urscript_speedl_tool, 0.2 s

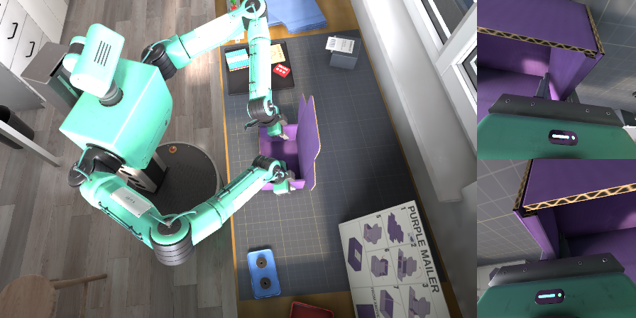R 116 1072 381, 47 88 1, -2 0 100, 9. L 105 1063 602, 47 88 0, -2 1 100, 27. Base. Camera 1101, -7 90 42, 100 8 0

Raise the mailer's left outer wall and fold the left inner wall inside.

speedl(in_tool([0.000, 0.000, 0.000, 0.00, 0.00, 0.00]), a=5) # right
rq_move(255) # right
speedl(in_tool([0.001, 0.019, -0.004, 0.01, -0.01, 0.00]), a=5) # left
rq_move(255) # left
set_base([0.000, 0.000, 0.00])
